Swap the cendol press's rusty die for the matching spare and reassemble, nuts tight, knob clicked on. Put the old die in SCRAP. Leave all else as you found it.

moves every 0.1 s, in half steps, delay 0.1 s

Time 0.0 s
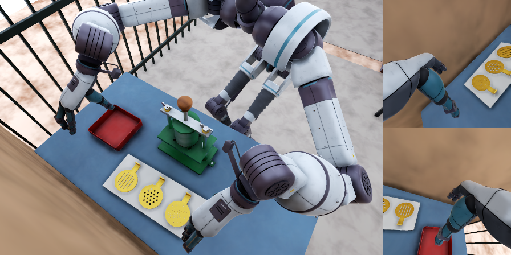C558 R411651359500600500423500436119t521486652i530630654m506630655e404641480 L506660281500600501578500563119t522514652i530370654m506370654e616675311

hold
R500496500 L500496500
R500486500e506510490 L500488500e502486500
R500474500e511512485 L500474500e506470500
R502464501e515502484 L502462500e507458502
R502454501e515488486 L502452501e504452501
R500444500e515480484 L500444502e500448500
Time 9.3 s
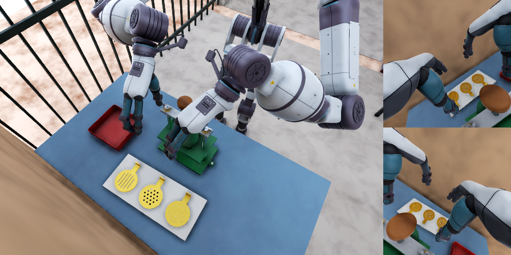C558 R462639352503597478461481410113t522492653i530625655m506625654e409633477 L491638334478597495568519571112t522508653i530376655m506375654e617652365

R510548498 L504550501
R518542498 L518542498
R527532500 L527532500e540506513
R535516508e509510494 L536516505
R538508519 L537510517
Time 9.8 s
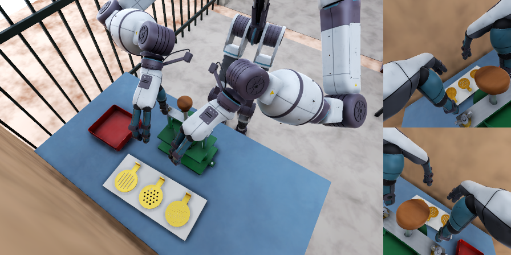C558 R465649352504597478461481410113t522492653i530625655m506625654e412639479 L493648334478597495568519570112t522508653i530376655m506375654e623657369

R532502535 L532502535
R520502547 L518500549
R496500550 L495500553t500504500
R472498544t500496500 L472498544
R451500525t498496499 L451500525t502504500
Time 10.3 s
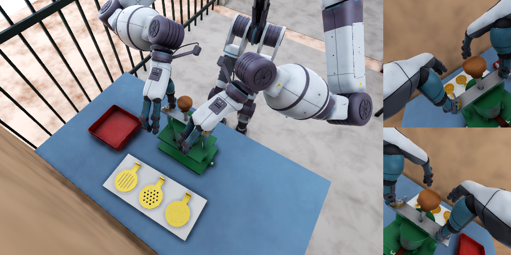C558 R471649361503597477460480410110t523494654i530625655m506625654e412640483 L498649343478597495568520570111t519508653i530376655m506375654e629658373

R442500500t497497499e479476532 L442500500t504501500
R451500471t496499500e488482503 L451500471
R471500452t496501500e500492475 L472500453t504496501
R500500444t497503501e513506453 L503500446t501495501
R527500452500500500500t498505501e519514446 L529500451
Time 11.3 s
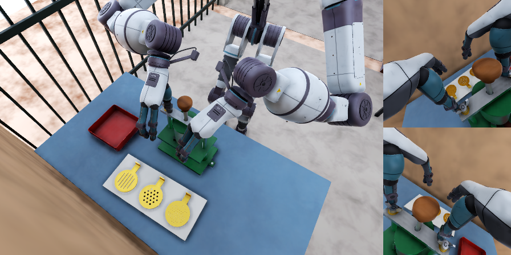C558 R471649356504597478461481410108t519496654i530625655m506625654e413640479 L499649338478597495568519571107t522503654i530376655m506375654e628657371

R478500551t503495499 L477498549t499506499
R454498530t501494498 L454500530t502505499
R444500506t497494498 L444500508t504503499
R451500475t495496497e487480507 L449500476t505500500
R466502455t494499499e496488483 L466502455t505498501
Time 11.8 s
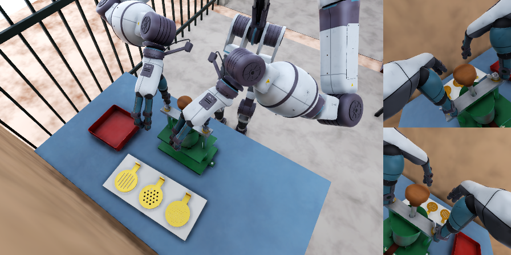C558 R464649363504597478460481410115t526489652i530625655m506625654e409638489 L492648345478597495569519570116t519512652i530376655m506375654e622660372

R495500446t495502500 L495502446t503496501
R520500450t497504501 L522500449t501495501
R544498468t499506502 L546498468t499495501
R554498493t502506502 L556498492t497496501e557490504
R551498522t504504502 L550500520e554496509
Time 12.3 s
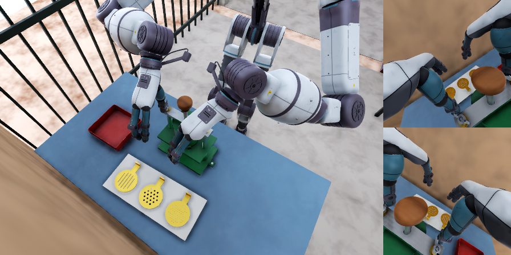C558 R466649353504598478461481410113t516491652i530625655m506625654e411638481 L494649335478597495568519571110t525507653i530376655m506375654e622657370

R535498543t506501501 L533498541t495501500
R509500553t505498500 L505502554t496504499
R482500552t503496499 L480498552t498506499
R457500533t501495499 L457498535t502506499
R445500512t498495499e477474541 L445500512t505504499
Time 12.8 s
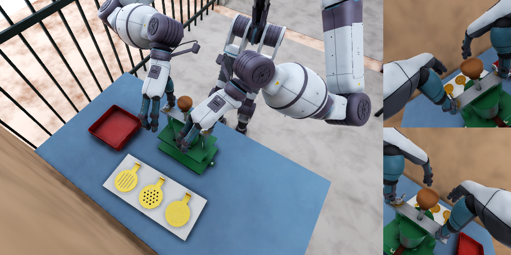C558 R470649363503597477460481410109t525495654i530625655m506625654e411640485 L497648344478597495569520570112t516508653i530376655m506375654e628658373

R448500480t497496499e485478514 L448500482t506501500
R461500458t495499500e495488487 L463500460t505498501
R489502447t495501500 L491500447t504496501
R516500449t497504501 L515500447t501495501
R540498463t499506501 L540500463t499495501
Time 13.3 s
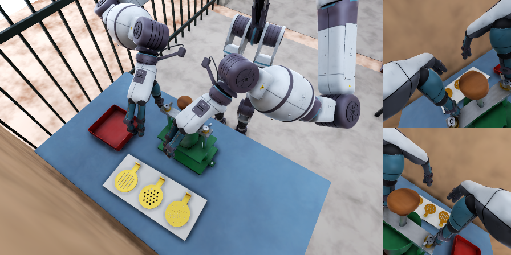C558 R461649358504597478460481410118t520487652i530625655m506625654e409636486 L488648340478598495569519570116t524512652i530376655m506375654e618658370

R554498486t502505502 L554500486t497496501
R551498516t503504501 L553500515t496498500
R538498538t505501501 L538498538t495501500
R515500552t505499500e490498533 L513500552t496503499
R488500552t504496500e481486548 L486498553t498506499
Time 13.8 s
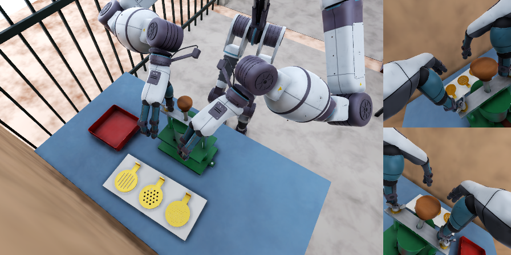C558 R472649357504597477461481410107t520497654i530625655m506625654e413640480 L499648339478597495568519570107t520503654i530376655m506375654e629657372

R462500538t502494499e476478553 L462498538t501506499
R447500517t499494499 L447500519
R446500489t496496499 L446502489t505501500
R456500464t495499499 L456500464t505499500
R483500447t494501500 L483500449t504497501
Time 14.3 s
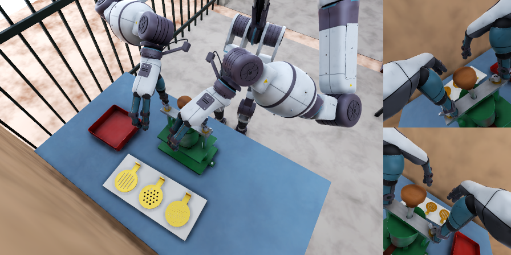C558 R464648363503597478460481410116t526489653i530625655m506625654e409636490 L491648345478597495569519570116t519513652i530376655m506375654e621659372

R509502444t496504501 L511500446t502495501e515484486
R535500460t498506501 L537500460t500495501
R553500481t501505501 L552500479t498495501
R551498506t503504500e515512476 L550498504t496498500
R541498525t505501500e505506495 L541500523t495500500
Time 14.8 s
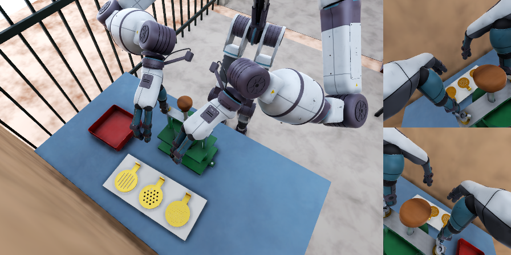C558 R468649353504597478461481410111t517494653i530625655m506625654e412639479 L495648335478597495568519571109t525505654i530376655m506375654e624657370

R525498533t505499500 L523500533t496502500
R511500534t503497500 L510500532t498503500
R499500527t500498500 L500498525t500502500
R495502520 L495500520
hold
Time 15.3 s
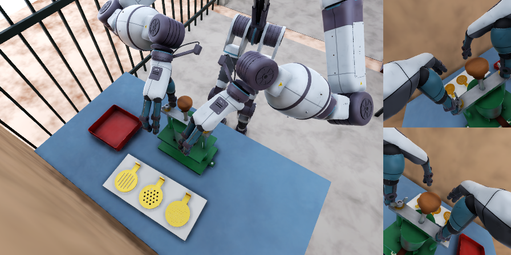C558 R472648360503597477460481410112t522492653i530625655m506625654e412640481 L500648342478597495568520570112t521508653i530376655m506375654e630658372

hold
hold
R500500500
hold
R505498503 L506500507t500498500i500503500m500504500
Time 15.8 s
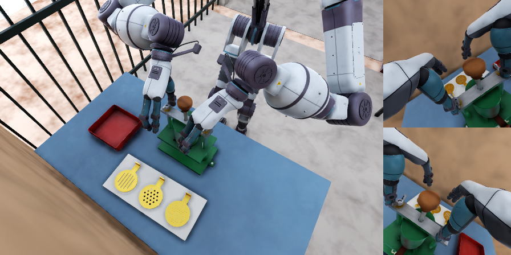C558 R472648361504597478460481410112t521492653i530625655m506625654e412640483 L499648343478597495568519570112t521508653i530376655m506375654e629658372

R516496508 L518500514502500500500t500497500i500504500
R523486511 L526504520508502500500t500497500
R523474511 L524508523518502500500t500490502i500506501m500504500
R513464509 L518516524527504500500t500500499i500499500m500501500
R498462509502498501500 L512522524533506502500t500496500i500503500m500502500
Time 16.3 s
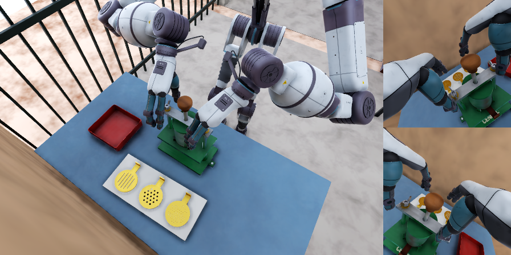C558 R476645363504597477460481410112t521492653i530625655m506625654e413640481 L504649347478598503569513571099t521501655i530383655m506381654e633658374

R477470514507494502500e479466505 L509528518537506507500t500504499i500497499m500499500
R457482519511488503500 L507530513537506516500
R439494528515484502500 L506530507534506522500
R424500534517480504500 L503534503533504527500
R419500533517478504500 L501532498532504527500
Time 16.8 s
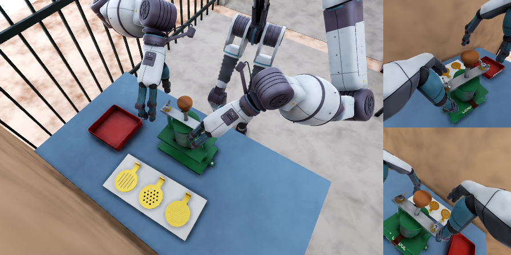C558 R467640368503599486469487406112t521492653i530625655m506625654e407632484 L505655352469589533573500568104t521505653i530380654m506380654e638662380

R427504529517476504500 L500532498532504527500
R439510519513474503500 L498532499530504530500
R453518512509470504500 L498532500530502530500
R466524504507468502500 L498530500530500530500
R473526500504468501500 L496526501530498530500
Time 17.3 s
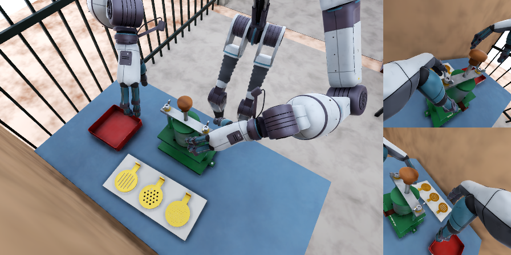C558 R451643374501600498492498400112t521492653i530625655m506625654e401622498 L504662353451567556575500566104t521505653i530380654m506380654e642670392

R481528497502468501500e494488518 L493528504530498528500
R484530496502466500500 L491526504530496528500
R488530493500466500500 L491524506530496528500
R489532490500468500500 L492524508532496529500
R491532490500468500500 L488522509530494530500
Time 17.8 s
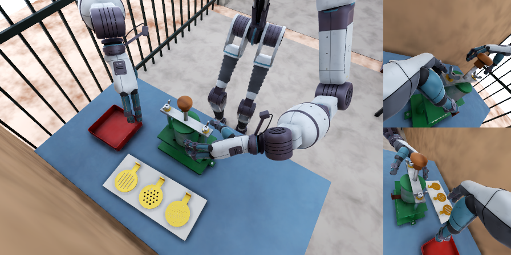C558 R447650373500600500522500402112t521492653i530625655m506625654e400620502 L502667354437536568573501568104t521505653i530380654m506380654e639679406

R491532490500468500500 L484524512530494528500
R492530492500470500500 L481522513527494526500
R492526494500474500500 L476520518524492523500
R495520495500478500500 L470512522518490516500
R497514497500484500500 L464506528511490510500
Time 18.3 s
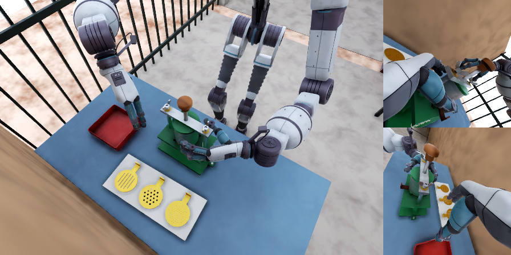C558 R444657371500600499546500411112t521492653i530625655m506625654e400622501 L497670358428504569569500572104t521505653i530380654m506380654e630688421

R500508498 L465502525503490503500
R500504498502496500500 L476502518
L487500507500496500500
L495500503
hold
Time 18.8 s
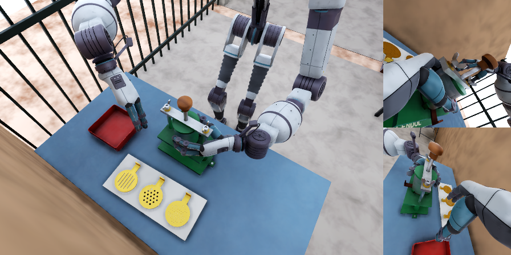C558 R444659370500600500552500414112t521492653i530625655m506625654e401623499 L491670362424500565565500576104t521505653i530380654m506380654e626691429

hold
L498498499t500499500i500503500m500502500
L497498497t500496500i500506500m500505500
Li500506500m500505500
L500500498t500497500i500506500m500505500
Lt500497500i500506500m500505500
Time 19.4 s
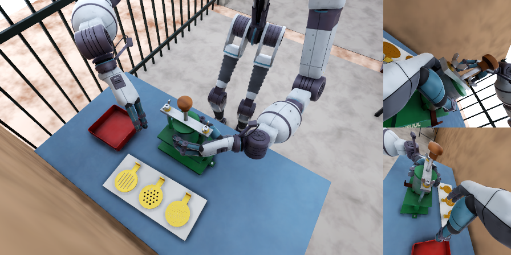C558 R444659370500600500551500414112t521492653i530625655m506625654e401623499 L490670361424500565565500576095t521501654i530386654m506385654e625691429

Lt500497500i500506500m500505500
Lt500497499i500506500m500505500
Lt500497499i500501500m500505500
Rt500499500i499500500m500495500 Lt500501500m500505500
Rt500498500i497502500m500476494 Lt500497501i500503501m500501500
Rt500496500i494504499m501445475 Lt500496501i500504501m500499500
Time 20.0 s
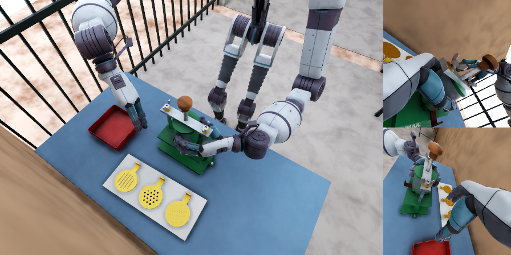C558 R444659370500600500551500414112t521492653i530625655m506623654e401623499 L490670361424500565565500576087t521498653i530391654m506391654e625691429

Rt500496499i493504498m502440448 Lt500495500i500504500m499500500
Rt500497499m502462450 Lm500501500
Rm501486471 Lt500496500
Rm501497491
Rm501498494
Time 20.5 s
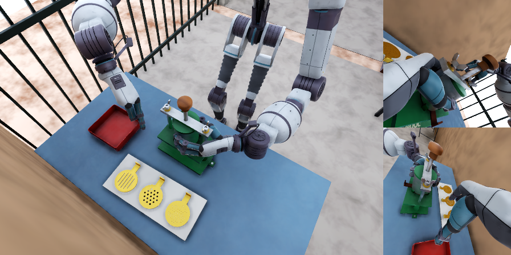C558 R444659370500600500551500414084t521487652i522626654m508556599e401623499 L490670361424500565565500576086t521498653i530392654m506391655e625691429

hold
Rm500500497 L500498500t501479500i500514499m500507499
L500494500t502458496i500527497m500514498
L500490500t504443490i500537494m500519497
L500488500
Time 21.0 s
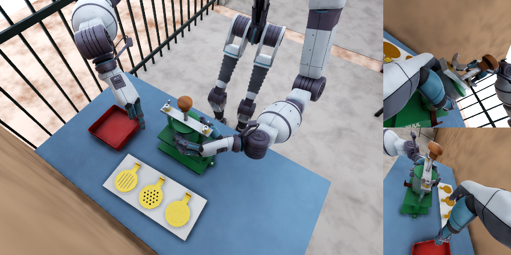C558 R444659370500600500551500414083t521486652i522626654m509554593e401623499 L490670361424500565565500576083t521496653i530393654m506392654e625691428

L500486500t506442489i500538494m501520497
R500500502 L500484500
L500484500t508442488
hold
L500492500
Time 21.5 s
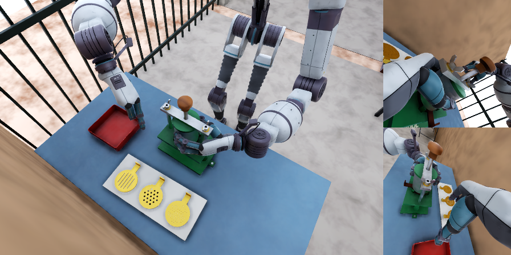C558 R444659370500600500551500414083t521486652i522626654m509554593e401623499 L490668361424500565565499576082t518496653i530395654m506393654e626691428

hold
L500496500498498500500
hold
hold
Lt509442488
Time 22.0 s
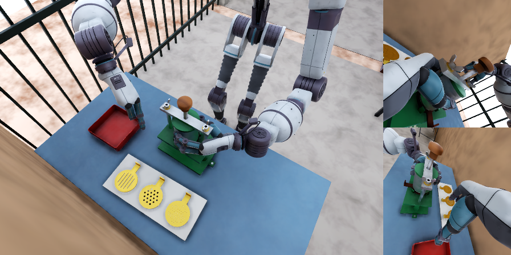C558 R444659370500600500551500414083t521486652i522626654m509554593e401623499 L490667361423500564564500577081t519495653i530394654m506393654e626691428

hold
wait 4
R502500508500494500500t500507502i499497501 L500488502
R504500516500486500500t500511502i499494501 L500478502
R505498530500476500500t501513501i500491500 L502462501
R508500539500468498500t500511500i500491499 L502452501
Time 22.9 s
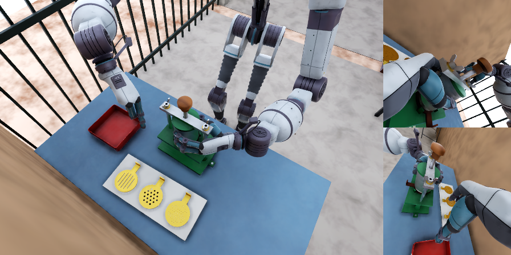C558 R444659372500600500555500416075t521492653i521621655m509554593e401623500 L490665361423500564564500577081t520495653i530394654m506393654e626691427

R509500545500464498500t500509499 L500442500
R510502549500460500500t500509500i500495499 L500434500
R508500549500458500500t500510500i500493500 L500426500t509442488i499538493m500520496
R508500549502458500500t500511500i500490500 L502418500500500502500
R510498549502458500500t500510500i500489500 L500402500
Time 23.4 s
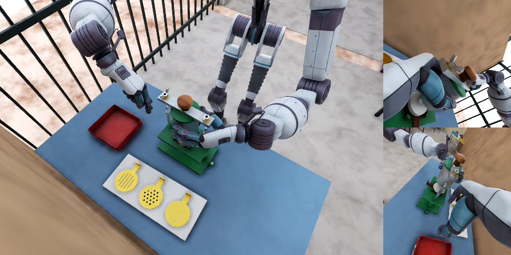C558 R446659381500600499576499435055t522507653i521610654m509554593e400621505 L490653361423501564564500577081t520495653i530394654m506393654e627689422

R511498551502458500500t500510500i500489500 L502390500e493484454
R512500549502458500500t500509500i501490500 L504382499e489482449
R513502544502460500500t500509500i501490500 L509388496
R516504539502458500500t500509500i501489500e498496492 L523406486
R519504536502458500500t500509500i501489500 L542428471
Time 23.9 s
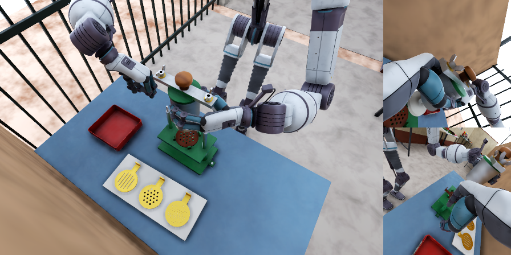C558 R449659394500600499595499469029t521524653i522592655m509554593e399620507 L491626361423501564564500577081t521495653i529394654m505393654e626685410

R520504532502458501500t500510500i501490500 L567460454
R524506529502458501500t500503500i500496500 L585480444
R525506527502458501500t500504500i500497500 L596492437
R527508524502460500500t500503499i500497499 L596496437
R528508522502460500500t502517495i503483495m500500497 L594496439e540486496
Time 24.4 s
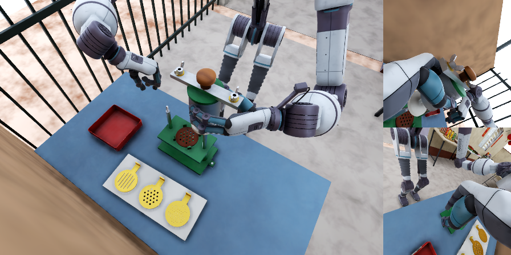C558 R453660402500600499600500502013t521534653i523580655m509554593e400621503 L505617351423501564564500577081t521495653i529394654m505393654e636679403

R530508519502458501500t500502500i500500501m500499500 L592496440
R536508514500458502500t501508498i501495499m500500499 L587496443
R543510506499460502500t499493502i499508502m500500502 L578498448
R553512491499468504500i499505501 L558498461
R562514476497474505500m500500501 L539496476
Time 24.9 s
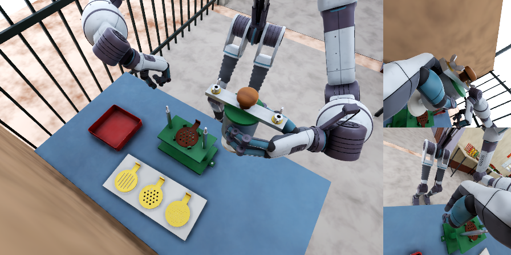C558 R462663406500600498592501540000t522544652i525573653m509554592e402625494 L529617334423500564564500577081t521495653i529394654m505393654e645675402

R576518458495476505500e530526414 L518496489
R588520447491476506500
R598522438492476508500e545524392
R597526436492478508500e541502391
R591532434493484506500e541498401
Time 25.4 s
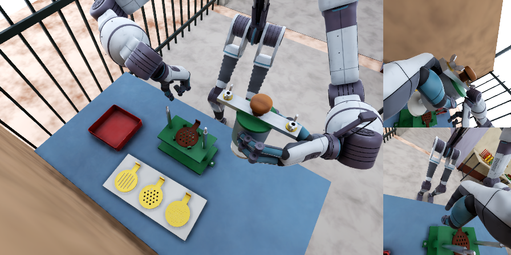C558 R482667395495600493580508559008t522538653i523578655m509554593e410632472 L534617331424500565565500576081t521495653i529394654m505393654e647674401

R577538437e545510417
R561538448498496499500e545522439 L500496502
R542532461
R525518475
R512512489
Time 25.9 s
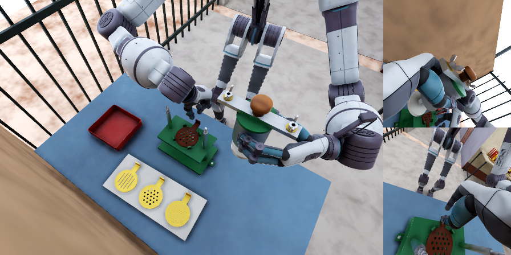C558 R499675381493599490575511565008t522538653i523578655m509554593e421634452 L535617331424500564564500576081t521495653i529394654m505393654e647674401

R505502497
R502500500
hold
hold
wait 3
L501494504
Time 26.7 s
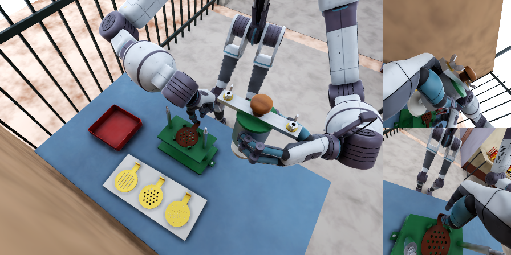C558 R502678378494599490575512565008t522538653i523578655m509554593e423635450 L535617331423500564564500577081t521495653i529394654m505393654e647674401

R499498502
hold
hold
hold
hold
Re488474493
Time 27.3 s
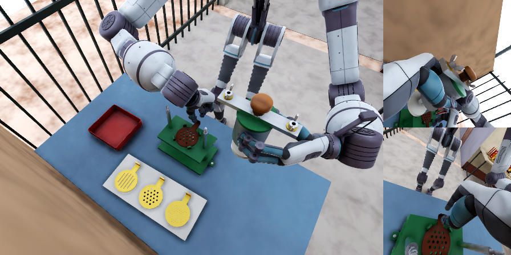C558 R501677378494599490575512565008t522538653i523578655m509554593e423635451 L535617331423500564564500577081t521495653i529394654m505393654e647674401

Re476450487
R500498500e471436484
Re476438485
Re478436487
Re480436486
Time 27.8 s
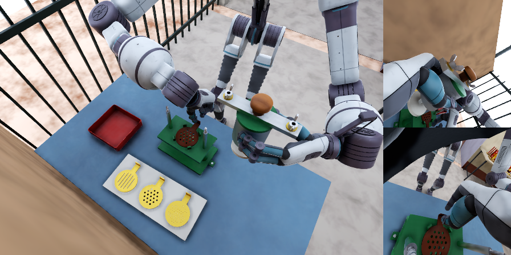C558 R501678378493599490575512565008t522538653i523578655m509554593e418624448 L535617331424500564564500576081t521495653i529394654m505393654e647674401

Re482436486
Re485438483
Re487436483
Re492438484
Re495454489
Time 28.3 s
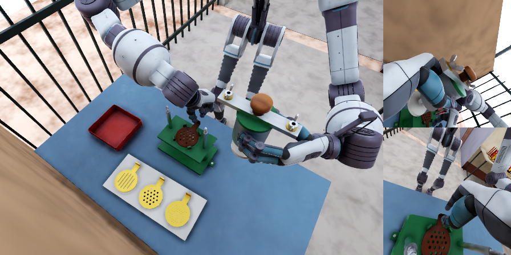C558 R501678378493599490575512565008t522538653i523578655m509554593e414608444 L535617331424500564564500576081t521495653i529394654m505393654e647674401

hold
R500500502
hold
hold
hold
R500514502
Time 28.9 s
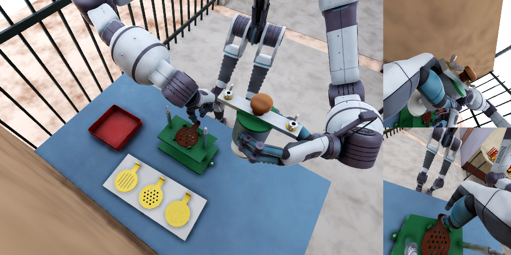C558 R501677378494599490575512565008t522538653i523578655m509554593e413602443 L535617331424500564564500576081t521495653i529394654m505393654e647674401

R500526500
R499532502500500502500
R498526500 Lt507442488m501519497
R500516502
hold
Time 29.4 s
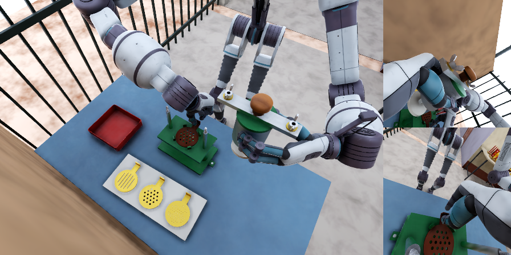C558 R501683378493599490575512565008t522538653i523578655m509554593e414605443 L535617331423500564564500577081t520495653i529394654m505393654e647674401

hold
hold
hold
Rt500503500i501497500
Rt500505500i501495500
hold
